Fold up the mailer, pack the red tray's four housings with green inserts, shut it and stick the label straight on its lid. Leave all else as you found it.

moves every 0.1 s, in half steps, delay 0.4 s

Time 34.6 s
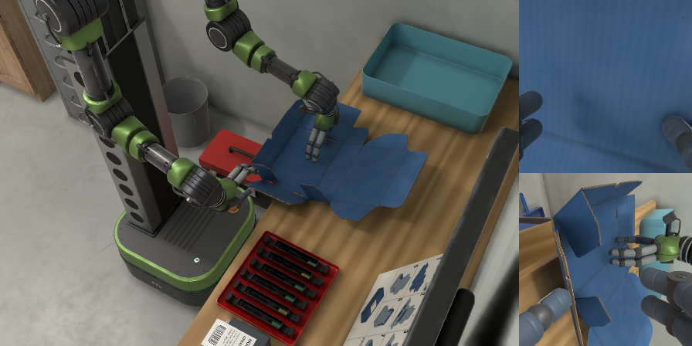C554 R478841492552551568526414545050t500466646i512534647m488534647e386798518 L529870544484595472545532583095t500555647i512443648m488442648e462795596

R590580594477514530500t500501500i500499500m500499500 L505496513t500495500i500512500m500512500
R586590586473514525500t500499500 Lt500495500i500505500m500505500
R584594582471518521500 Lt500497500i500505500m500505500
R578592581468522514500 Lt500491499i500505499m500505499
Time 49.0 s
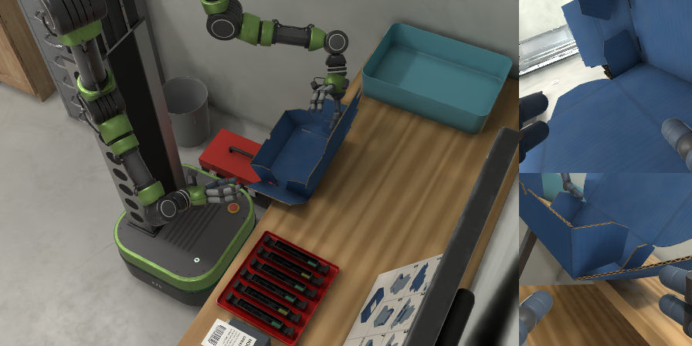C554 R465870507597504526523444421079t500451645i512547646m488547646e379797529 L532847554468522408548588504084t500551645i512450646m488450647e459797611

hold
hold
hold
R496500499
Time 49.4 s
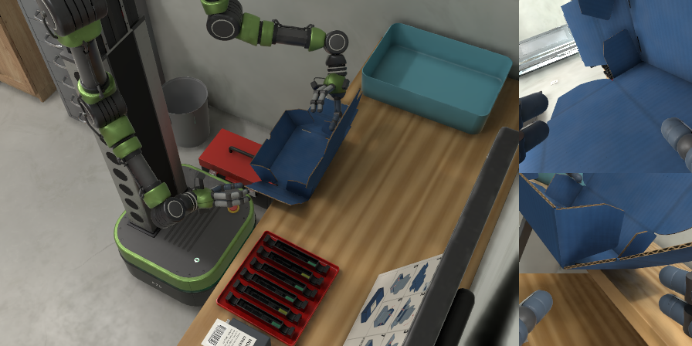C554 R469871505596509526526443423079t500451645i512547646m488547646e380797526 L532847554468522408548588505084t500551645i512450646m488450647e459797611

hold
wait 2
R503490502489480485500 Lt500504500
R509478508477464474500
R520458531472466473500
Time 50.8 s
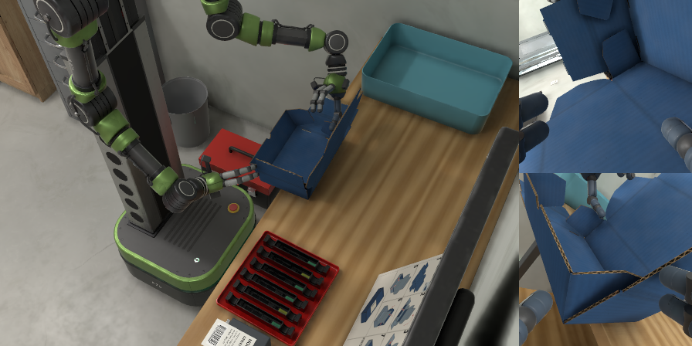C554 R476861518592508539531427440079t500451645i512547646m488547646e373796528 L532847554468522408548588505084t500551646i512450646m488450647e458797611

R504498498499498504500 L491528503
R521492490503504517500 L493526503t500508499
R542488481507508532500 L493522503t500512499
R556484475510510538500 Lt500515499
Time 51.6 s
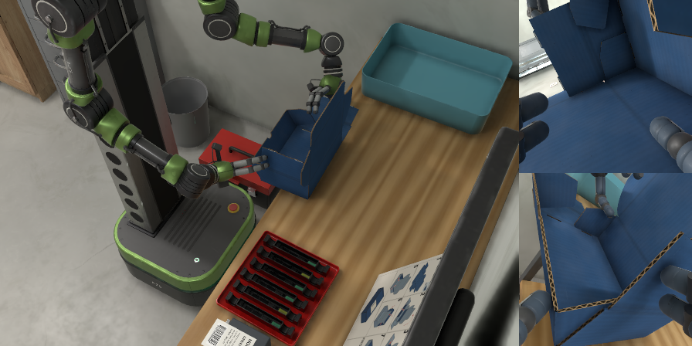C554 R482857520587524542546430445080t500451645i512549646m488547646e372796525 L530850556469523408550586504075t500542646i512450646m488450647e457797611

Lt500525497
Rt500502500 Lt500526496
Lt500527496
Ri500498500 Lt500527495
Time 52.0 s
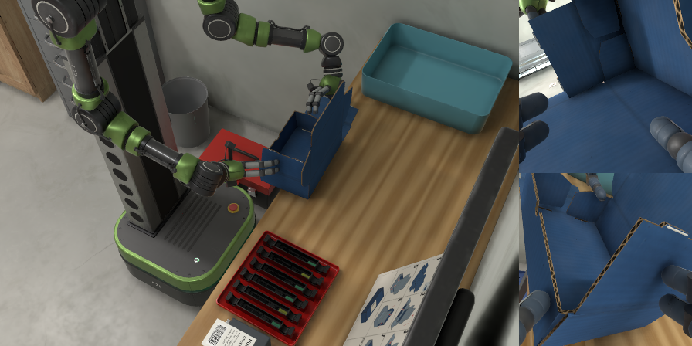C554 R488856517585534541553439441081t500450645i512549647m488547646e377798521 L530850556469523408550586505075t500543646i512450646m488450647e456797611

Lt500528495
R504500501500498500500t500503501 Lt500529494
R509504504495486504500 Lt500529494
R515506506492472509500 Lt500530493
R522510510487456515500 Lt500530493
R526516515483446517500t500502500 Lt500530492
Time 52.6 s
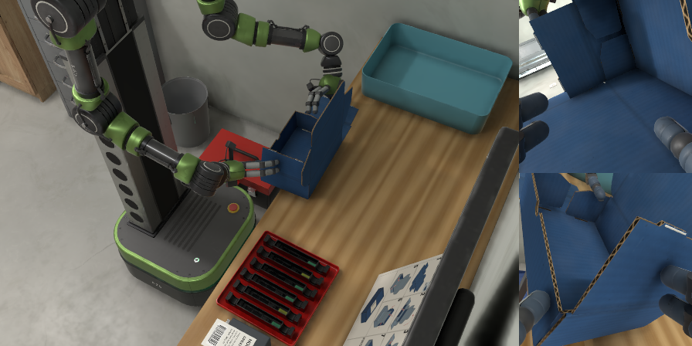C554 R488856517585534541553439441081t500450645i512548647m488547646e378798521 L529850556469523408551586505078t500546646i512450646m488450647e456797611

R526520518479442517500i500498500 Lt500530492
R524526521475442515500 Lt500530492
R522532525474444516500 Lt500530492
R517540529471446517500i500501500 Lt500530492
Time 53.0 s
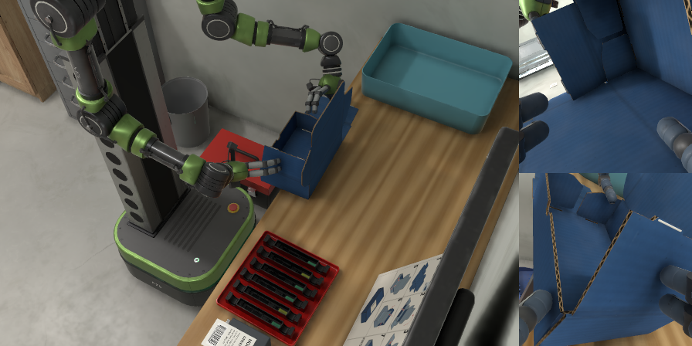C554 R489857518579538549561439449079t500452646i512548647m488547646e383798518 L529850556469523408551586505081t500548646i512450646m488450647e456797611

R508536520466442518500t500500499i500501500m500495501 Lt500530492
R496530509458438515500m500493501
R487524501453434511500t500499500m500491502
R483522496448432508500t500504500i500496500m500496501
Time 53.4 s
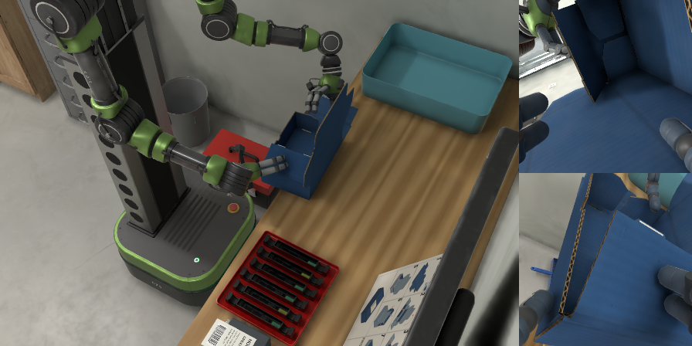C554 R491860520559550564576440477080t500452646i512547647m488552646e396798512 L529849556469524408551586505083t500550645i512450646m488450647e456797611

R494522491440428502500t500506500i500495500m500498501
R507522486430426495500t500509500i500491500m500499500
R517520485431436484500t500503500i500498500m500496501 Lt500530492
R522516489438448474500t500503500i500498500m500493501
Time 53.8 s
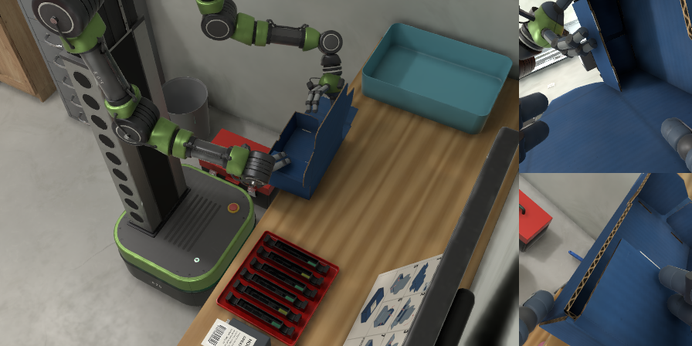C554 R491865523534566567582444513081t500452645i512547647m488553646e407797510 L530849556469525408551586506083t500551645i512450646m488450647e455798611

R521514490446460465500t500505500i500495500m500491501
R521512490452466464500m500493500
R512516489463476472500i500494500m500494500
R505520486474488482500 Lt500531492
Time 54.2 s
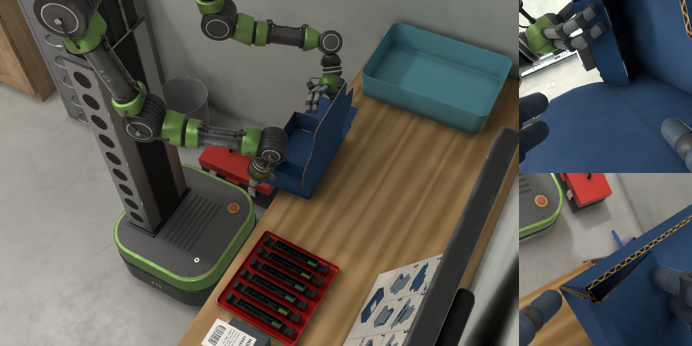C554 R490868520513586549568456559071t500459645i512543647m488554646e411796513 L530849556469525408552585506083t500551645i512450646m488450647e455798611

R499522484484496491500i500494500 Lt500530493
R497520483
R497518486
Rm500497500 Lt500527492
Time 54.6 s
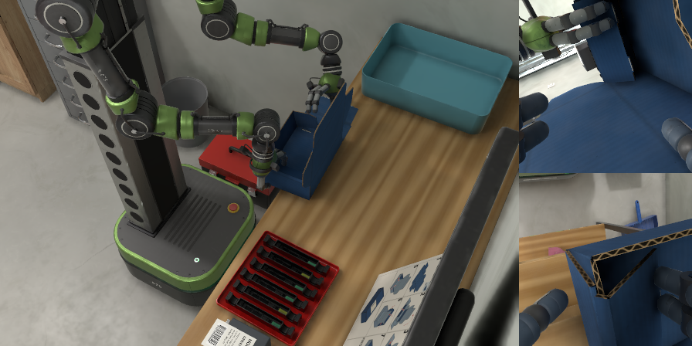C554 R493870518521594528546465581063t500464645i512543646m488546647e405797516 L529849556469525408552585506084t500551645i512450646m488450647e455798611

hold
Lt500526492
Lt500525493
hold
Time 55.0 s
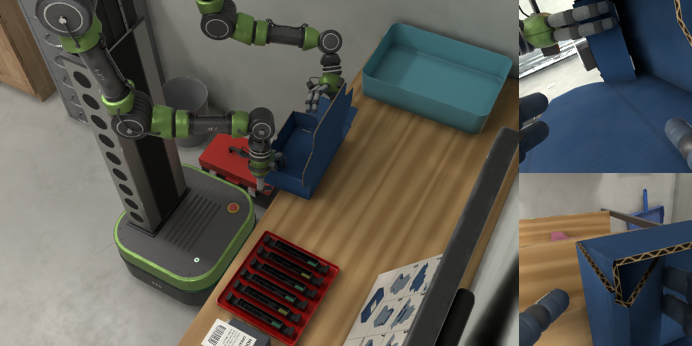C554 R493871517525594524543468584066t500464645i512548646m488548647e403797516 L529849557470525408552585506087t500554646i512450646m488450647e455798611

Lt500525493
hold
Lt500524493
hold
Lt500524493
hold
Lt500524494
hold
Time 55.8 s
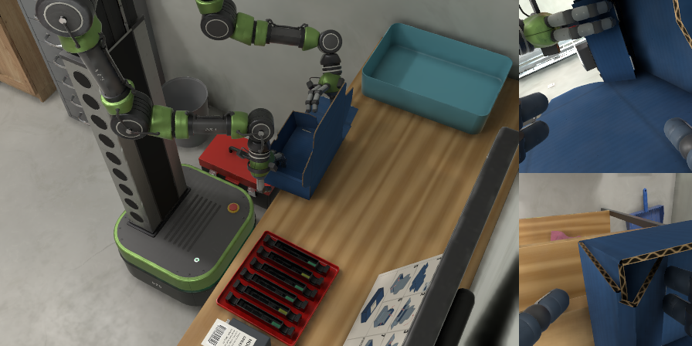C554 R492871516525594524543467584068t500464645i512549645m488549647e402797516 L530849556470525408552585506085t500553646i512450646m488450647e455798611

hold
hold
hold
hold
hold
hold
hold
Lt500524494
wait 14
Lt500523494
hold
hold
hold
hold
hold
Lt500525494
hold
hold
hold
hold
hold
hold
Lt500526494
hold
hold
L494518498
L494506498
L496490499
L495478494498500513500t500508499i500504500m500504500
L484480457508500523500t500496501
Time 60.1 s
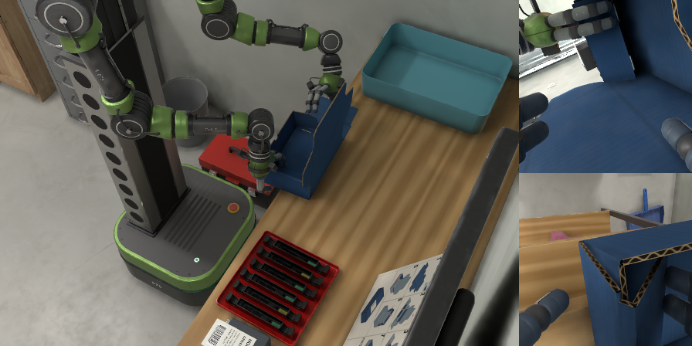C554 R492871516525594524543467584068t500464645i512549646m488549647e402797516 L530849556469525408552585506084t500551645i512450646m488450647e455798611

L468486412520498531500t500483502i500506500m500505500
L454492376530494538500t500484501i500506500m500505500
R496506499499502502500t500504499i500491500m500494500 L446498360535488537500t500487500i500509500m500509500
R496502502499504502500t500506499i500492500m500495500 L442500355536482529500t500488500i500511500m500512500
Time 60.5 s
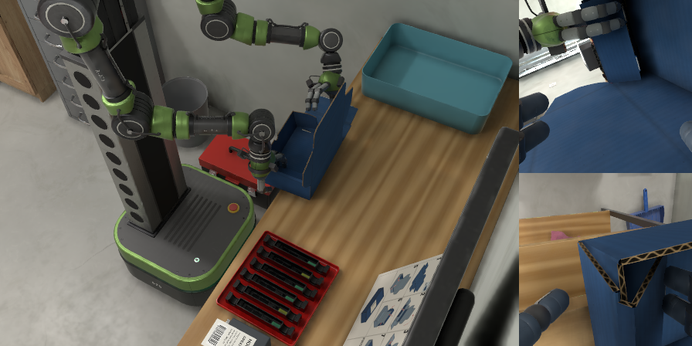C554 R493872516525594524543467584067t500464645i512549645m488549647e402798516 L529847556469524408550586506097t500564643i512450646m488451647e454798611

R498500503500504500500t500507499i500492500m500494500 L441500357537478521500t500488500i500512500m500512500
R502500504500504500500t500508499i500491500m500495500 L441500360534474514500t500488500i500511500m500511500
R502500504500504500500t500510498i500491499m500494499 L445500365530474509500t500489500i500505500m500505500
R503500502500504500500t500511498i500490499m500494499 L454502380526480508500t500495500i500504500m500505500
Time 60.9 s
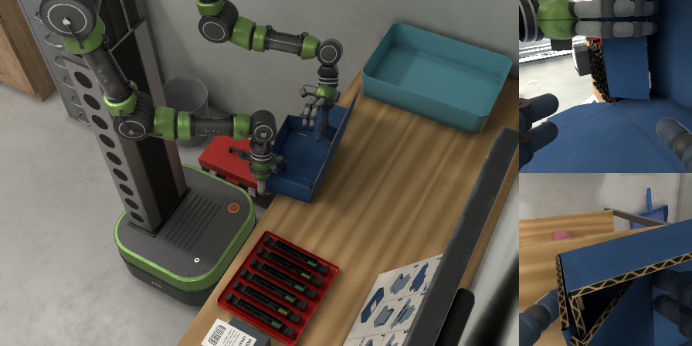C554 R493873516524595522544469584060t500464645i512540646m488543647e402798516 L522846538467532411532592522069t500545645i512459646m488459647e454798609

R501500503500504500500t500511498i500489498m500493499 L465502400520488509500t500499500i500500501m500501500
Rt500511498i500488498m500492499 L473500423514496507500t500492498i500508499m500508499
Rt500512498i500487498m500491499 L481498443511500505500t500498500i500502500m500501500
Rt500513497i500486498m500491499 L488498465t500490498i500508498m500508498
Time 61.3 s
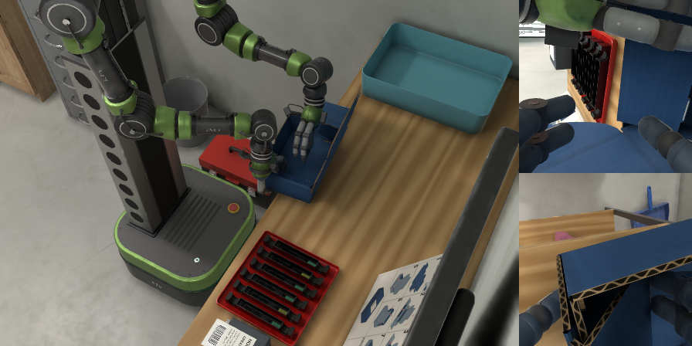C554 R493873516524595522546469583056t500466645i512538647m488540647e403797516 L513846516475546415520588542045t500532645i512470646m488470647e453798606

Lt500502501i500498500m500498500
Rt500515497i500485498m500490499
Li500496501m500496501
Rt500516496i500483497m500488498
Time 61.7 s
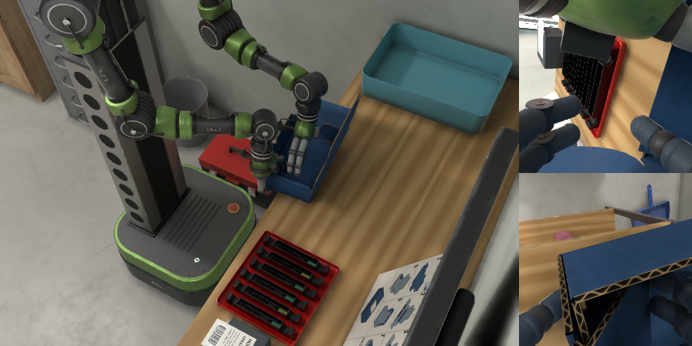C554 R493873516524595521547470583054t500467645i512538647m488540646e404797516 L509847504476553418516585550036t500527645i512474646m488474646e456797600

hold
Rt500517496i500482496m500487498
hold
Rt500519495i500481496m500486498 L497500501
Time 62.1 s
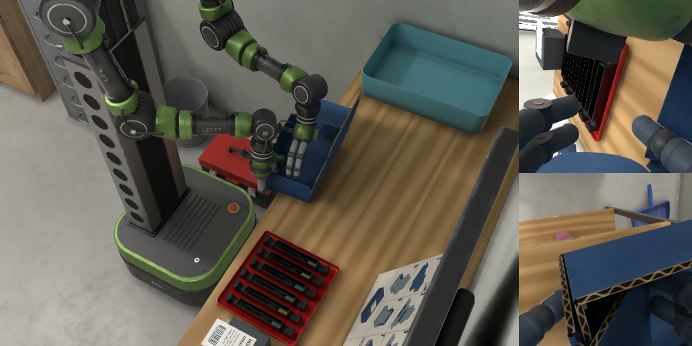C554 R493873516524595521547470583053t500468644i512537647m488539646e404797516 L509847503475553419515585551039t500529645i512472646m488473646e457796598

L496500502
Rt500520495i500480496m500485498
Rt500521495i500479496
Rt500522494i500478495m500484498
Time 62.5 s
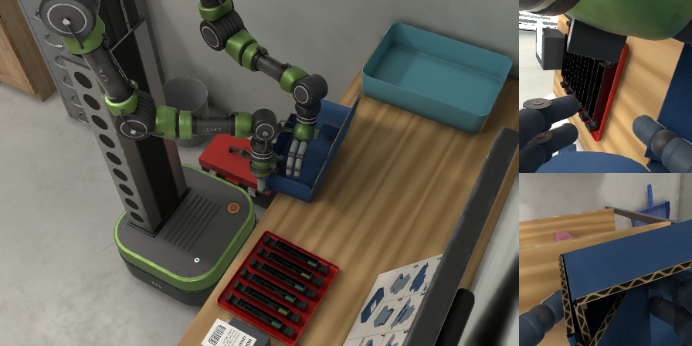C554 R493873516524595521547470583052t500468644i512537647m488539646e404797516 L509847503475553419515585551040t500529645i512472646m488472646e457796598

hold
Rt500523493i500477494m500483497
hold
R503490495509494497500t500524492i500476494m500481497
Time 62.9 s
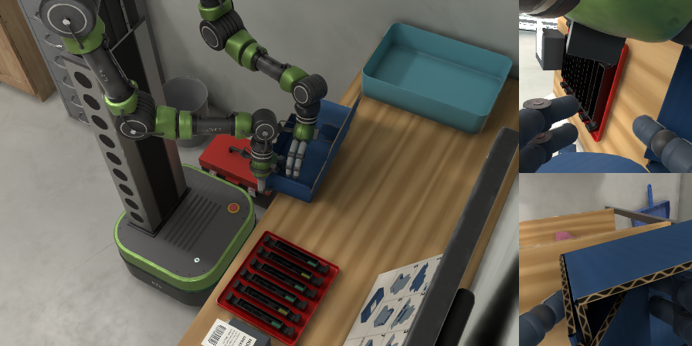C554 R493873516524595521547470583051t500469644i512537647m488538646e404797516 L509847503475553419516585551040t500529645i512472646m488472646e457796598

R507474486523482494500
R511462481536478493500t500513497i500487498m500490499
R509458484541480494500t500499500i500500501m500501500
R506462492542486492500t500498500i500501500m500502500
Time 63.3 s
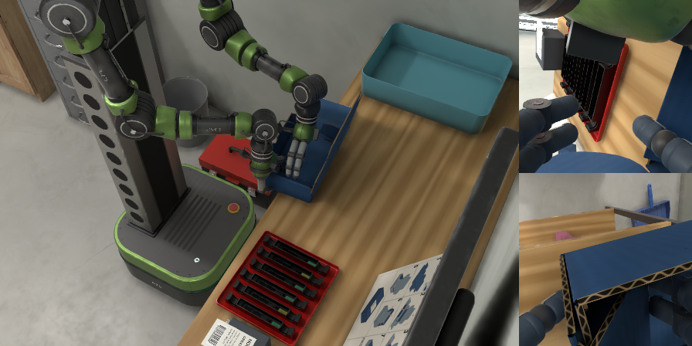C554 R493873516524595521547470583051t500469644i512536646m488538646e404797516 L509847503475553419516585551040t500529645i512472646m488472646e457796598

R501468496542490492500t500497500i500502500m500503500
R499476497535494492500t500497500i500502499m500504500
Rm500502500
Ri500502500
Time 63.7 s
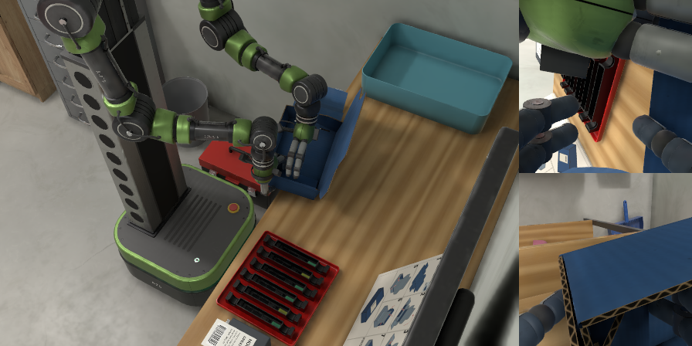C554 R495868514524589540538454580054t500467644i512538647m488539646e403797514 L509847503475553419516585551040t500529645i512472646m488472646e457796598

R497498501504500498500i500501500
hold
hold
hold
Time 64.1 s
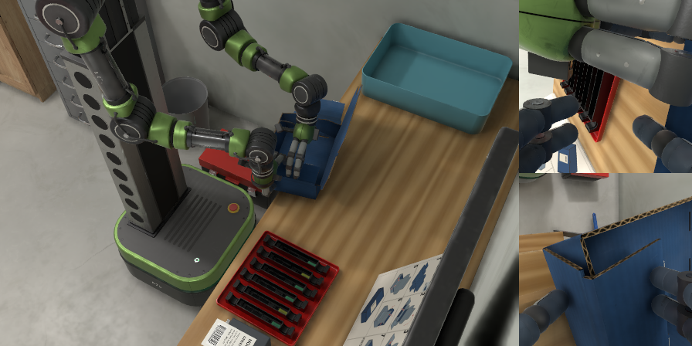C554 R495864514526580555533439572060t500464644i512541647m488542646e403797513 L509847503475553419516585551040t500529645i512472646m488472646e457796598

Rm500499500 L515496545488504499500t500505500i500495500m500495500
L535494587478510497500t500504500i500496500
L547494625469514493500t500511500i500489500m500489500
L551492640466512486500t500504500i500496500m500496500
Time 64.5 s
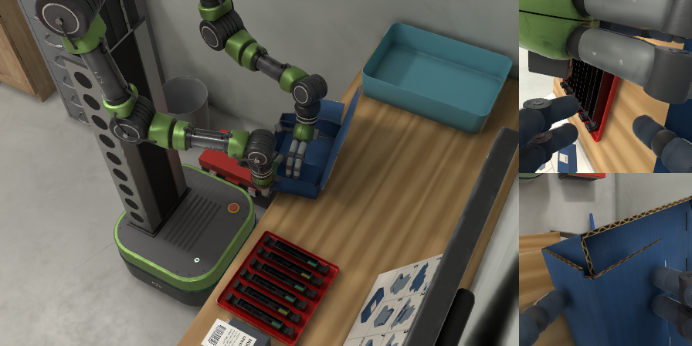C554 R495864514526579556533438572061t500464644i512542647m488542646e402797513 L509847503475553419516585551040t500529645i512472646m488472646e457796598

Ri500499500 L551492645464510478500t500510500i500490500m500490500
L550490642466506472500t500503500i500497500m500496500
Rm500498500 L549490641469502464500t500511500i500489500m500489500
L546492634471498461500t500511500i500488500m500489500
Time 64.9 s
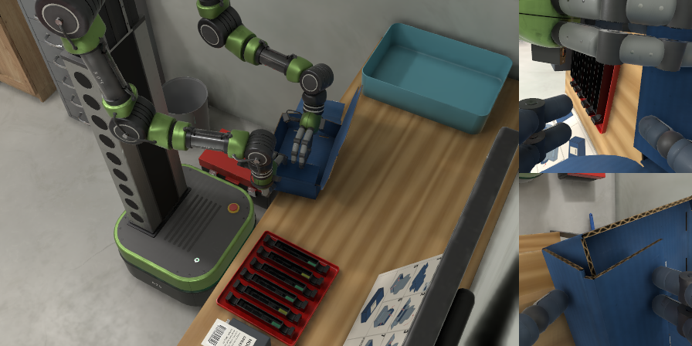C554 R495864514526579556533438572061t500464644i512542647m488542646e402797513 L514846515472544415519590540053t500536645i512466647m488466647e455797603

L539494617476492464500m500490500
L529496598481488472500i500494500
L521500575485486483500
L513504555488486492500
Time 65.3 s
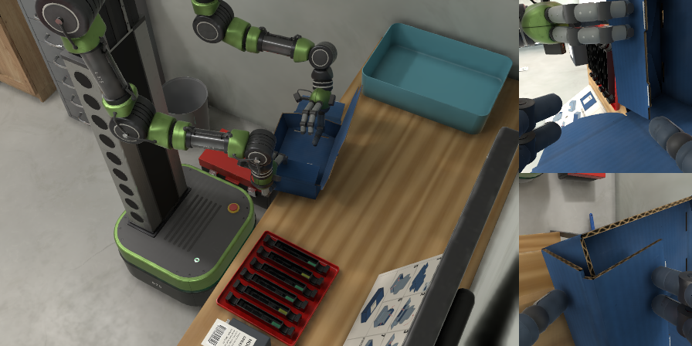C554 R495864514526579556533438572061t500464644i512542647m488542646e402797513 L523844537474532409534591522069t500544646i512458647m488458647e450798609

L505512535492490497500
L496522519
L486522510
L478520507
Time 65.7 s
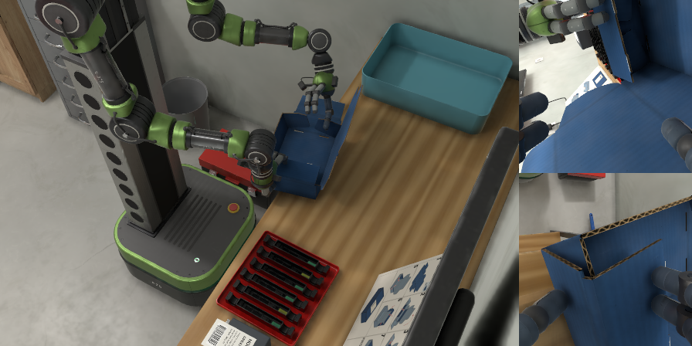C554 R495864514526579556533438572061t500464644i512542647m488542646e402797513 L528844552484525404546588515084t500551646i512450647m488450647e445798612

Rt500501500m500498499 L473518508
L470522508
L477526506t500502500
R497500501498498503500t500494501i500503500m500502500 L485530504t500503500
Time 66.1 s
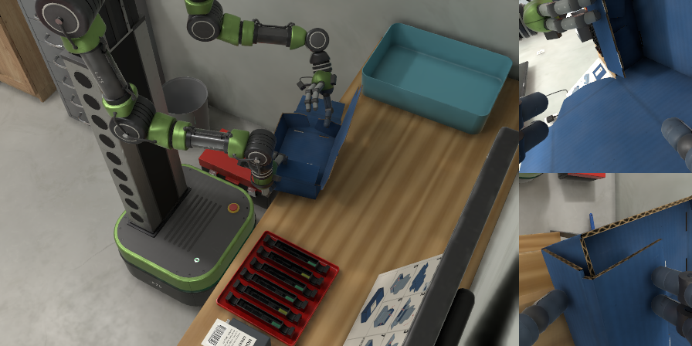C554 R495864514526579556533438572061t500464644i512542647m488542646e402797513 L528846556487522403546588514084t500551646i512450647m488450647e443798612

R485500504489494516500t500490501i500505500m500505501 L492524502t500505500
R473500508483492532500t500492501i500503500m500504501 Lt500508499
R455498513501512547500t500491500i500506500m500509501 Lt500512499
R448494515529540557500i500504500m500508500 Lt500515498
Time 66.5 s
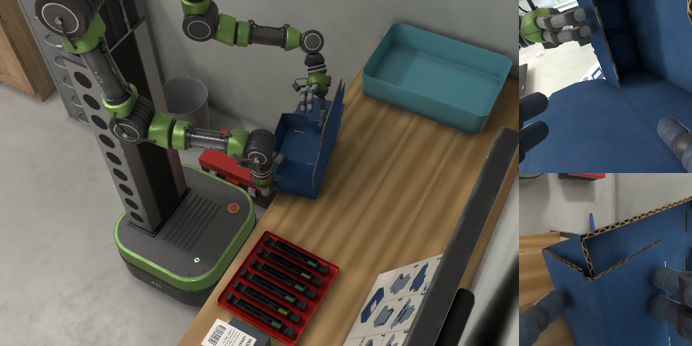C554 R495864514526579556533438572060t500464644i512542647m488541646e402797513 L524849557488522403546588514080t500547646i512450647m488450647e440798612

R466490513556570556500t500496500i500503500m500506500 Lt500517498
R494486513572586547500i500501500m500503500 Lt500519498
R509484511572588530500i500499500m500499500 Lt500521497
R512484508564582513500m500496500 Lt500522497
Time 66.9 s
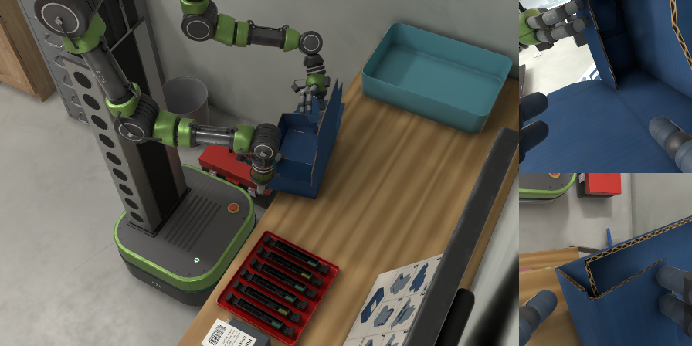C554 R490864515513584553543447573077t500454645i512547647m488549647e406797513 L524851557488523403547587515075t500542646i512450647m488450647e440798612

R503480499551574504500m500495500 Lt500523497
R500476490539566500500 L498514499497500505500t500524496
R499478487526546501500 Lt500525496
L498516499t500525495
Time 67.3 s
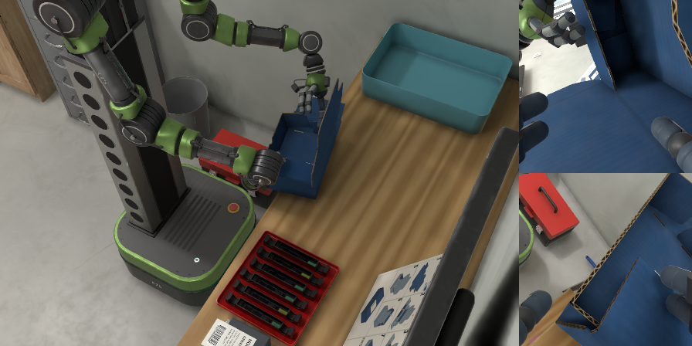C554 R488862518524564573578443525082t500451645i512548647m488553647e410796509 L524850557488524404547587515077t500544646i512450647m488450647e440798612

Lt500525495
Lt500526495
R503502499500502500500
R502502501 Lt500526494
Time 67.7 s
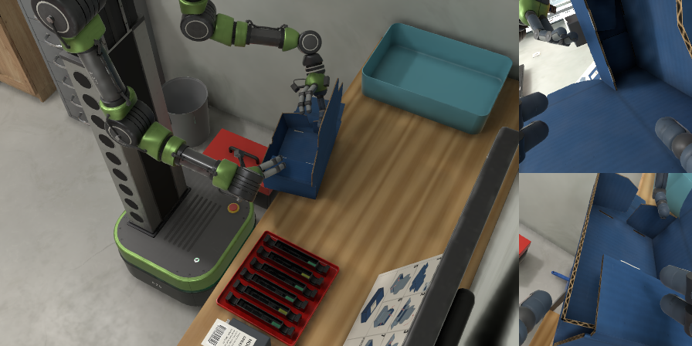C554 R489858517548549572580442486080t500451645i512548647m488548647e402797509 L524850557489524404548586516080t500547646i512450647m488450647e439798612

Lt500527494
hold
Lt500527494
hold
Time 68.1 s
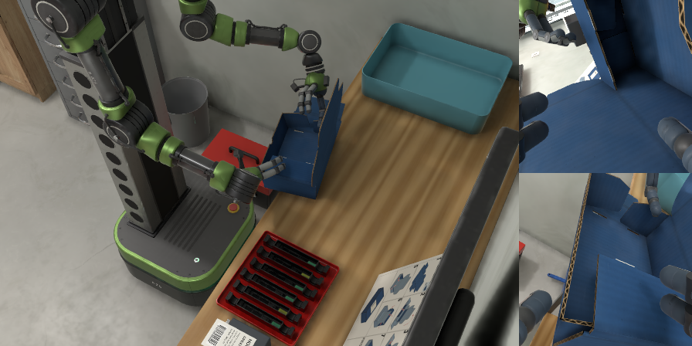C554 R489858517550548572580442483080t500451645i512548647m488548647e401797510 L524850557489524404548586516082t500549646i512450647m488450647e439798612

R507500500499500502500
R518498498500502507500 Lt500527493
R531496497501506513500
R538496495501506516500
R536498493501502513500
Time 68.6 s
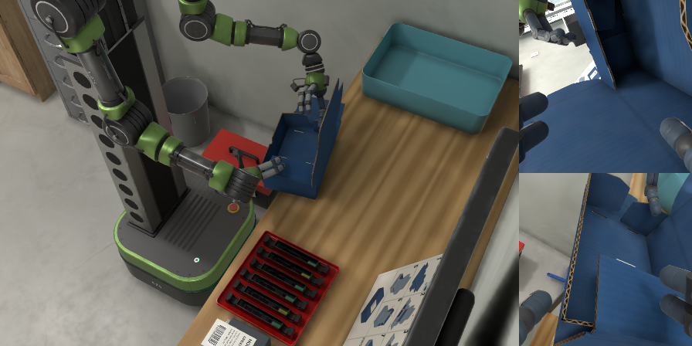C554 R488858517551548572579442483080t500451645i512548647m488548647e400798510 L524850557489525404548586517083t500550646i512450647m488450647e439798612

R530506499495490511500 Lt500523494
R523514506490478508500 Lt500522494
R516516509489478505500
Rt500502500
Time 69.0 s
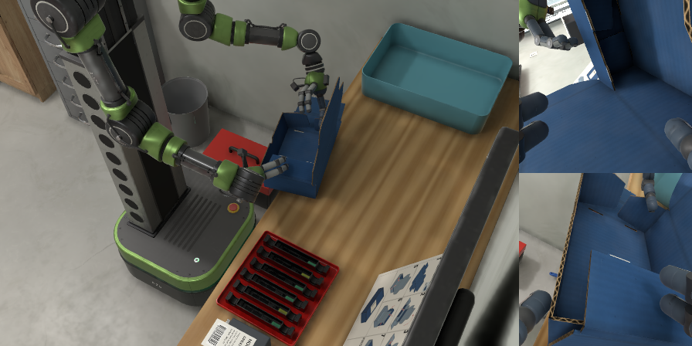C554 R491857516550550571582446481080t500450645i512548647m488548647e404797509 L524849558490525404548586517087t500554645i512450647m488450647e439798612

Lt500521494
hold
Rt500502500 Lt500521495
Lt500521495
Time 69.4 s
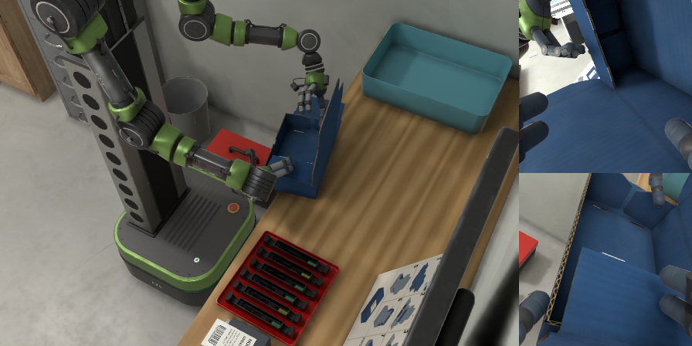C554 R494858516543554572585449487081t500450645i512548647m488548647e411795506 L524849557490525404548586518087t500554645i512450647m488450647e439798612

R506502499499500502500
R510508500494498508500t500502501
R516512501489498516500 Lt500520495
R517518504476504520500
R514520505464512524500 Lt500520496
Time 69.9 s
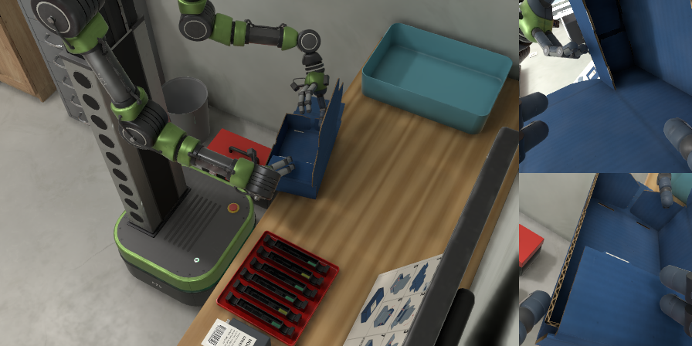C554 R495859517539556573586450492081t500450645i512548647m488548647e412795506 L524849557490525404548586518086t500553645i512450647m488450647e439798612

R512520508450520524500
R510522507442526523500t500503500 Lt500520496
R508522506442526523500
R508522503448526522500
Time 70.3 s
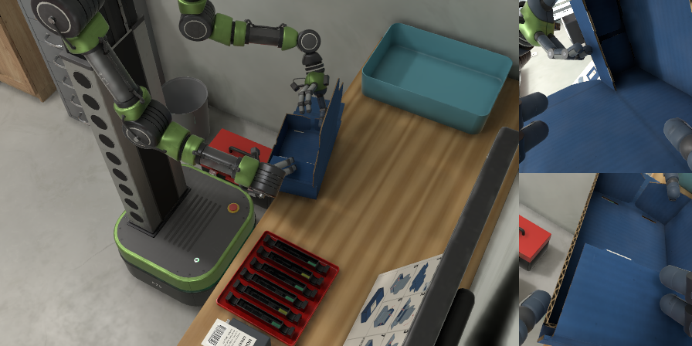C554 R496861517535562570589455495080t500450646i512548647m488548647e415794506 L524849557490525404548586517086t500553645i512450647m488450647e439798612

R510520500457524524500 Lt500519496
R508520498465524522500
R508516498476518517500t500501500
Rm500499501
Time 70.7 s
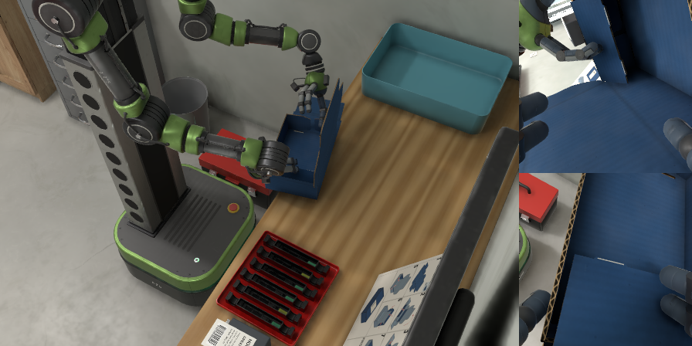C554 R497864518533583546594465495080t500451646i512548647m488549646e413795510 L524849558490525404549586517086t500553645i512450647m488450647e439798612

hold
Rm500498501
Rt500501499
Rm500498500
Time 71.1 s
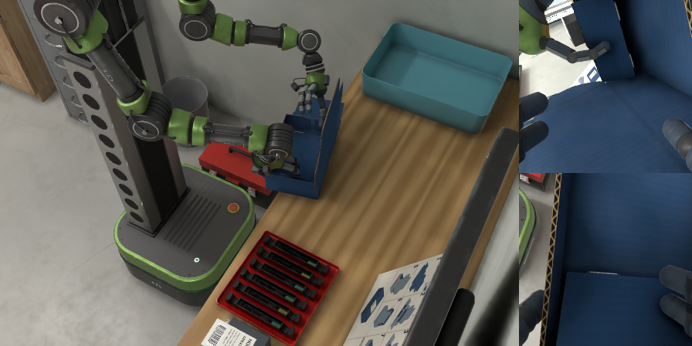C554 R497866517527593524596475490079t500452646i512548647m488549646e416794512 L524849558490525404549586517085t500552646i512450647m488450647e439798612

R502506497502500501500
R503508495507498505500t500501500
R505510496513496509500m500498500
R505512496518494513500
R503512495519492511500
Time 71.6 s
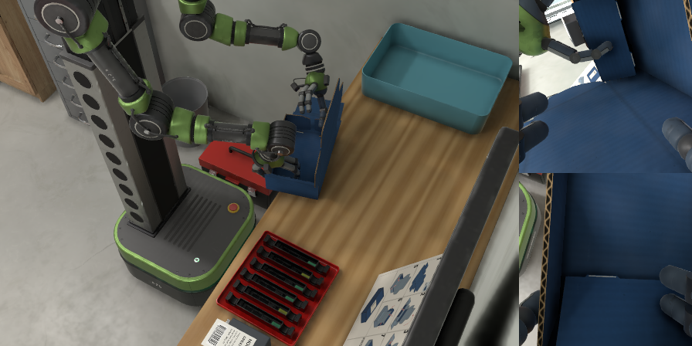C554 R498867517526594521596476489080t500451645i512548647m488549647e417794512 L524849558490525404549586517085t500552646i512450647m488450647e439798612

R503510495516494509500 Lt500519495
hold
Rt500501501m500497501
hold
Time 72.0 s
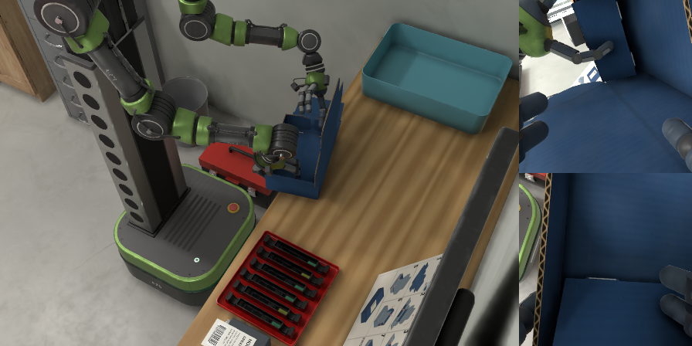C554 R498867517523594526597479490080t500451645i512548647m488548646e419793512 L524849558490525404549586517085t500552646i512450647m488450647e439798612

hold
Lt500521496
R499506497499496502500t500501500i500496500m500495500
R486510493491474496500t500500499i500495500
